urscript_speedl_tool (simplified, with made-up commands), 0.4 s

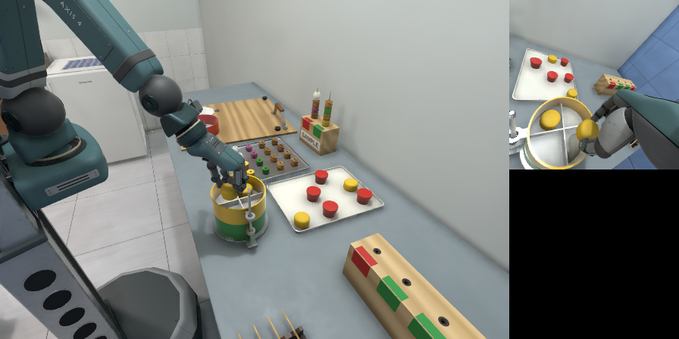R -66 379 464, 0 99 11, 91 4 -41, 21, tips 15 22 124, 15 72 126, 6 44 69. Base. Camera 1382, -1 58 81, 100 2 0

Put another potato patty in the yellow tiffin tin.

speedl(in_tool([-0.003, 0.002, 0.015, 0.00, 0.00, 0.00]), a=5)
rq_move(239)
set_thumb([0.002, -0.001, 0.001])
set_index([0.000, 0.000, 0.000])
set_middle([0.000, 0.000, 0.000])
set_base([0.000, 0.000, 0.000])
